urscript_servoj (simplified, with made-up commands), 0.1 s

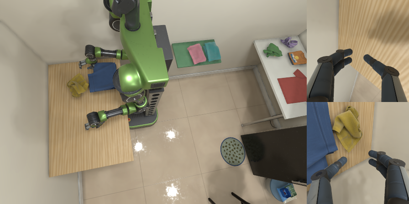R joints 7 -19 120 0 -97 -12, 441 -245 213, 69 5 -72, 71 8 69, 52, tips 0 -35 146, 12 33 147, -12 34 147. L joints 12 -16 121 0 -107 -3, 427 289 221, 61 9 -79, -78 -11 -62, 26, tips 0 22 145, 12 -21 147, -12 -21 146. Torso joints 818. Base. Camera 85 526 1524, -13 -27 -95, -98 18 9
right: servoj([0.1178, -0.3283, 2.0962, -0.0021, -1.6954, -0.2122])
right: rq_move(151)
right: set_thumb([0.000, -0.035, 0.146])
right: set_index([0.012, 0.033, 0.147])
right: set_middle([-0.012, 0.034, 0.147])
left: servoj([0.2052, -0.2846, 2.1147, -0.0041, -1.8651, -0.0610])
left: rq_move(202)
left: set_thumb([0.000, 0.022, 0.145])
left: set_index([0.012, -0.021, 0.147])
left: set_middle([-0.012, -0.021, 0.146])
set_torso([0.818])
set_base([0.000, 0.000, 0.0000])

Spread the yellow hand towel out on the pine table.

right: servoj([0.1524, -0.2223, 2.0042, -0.0361, -1.7841, -0.4085])
right: rq_move(142)
right: set_thumb([0.000, -0.037, 0.146])
right: set_index([0.012, 0.036, 0.146])
right: set_middle([-0.012, 0.036, 0.146])
left: rq_move(201)
left: set_thumb([0.000, 0.023, 0.145])
set_base([0.000, 0.000, -0.0001])
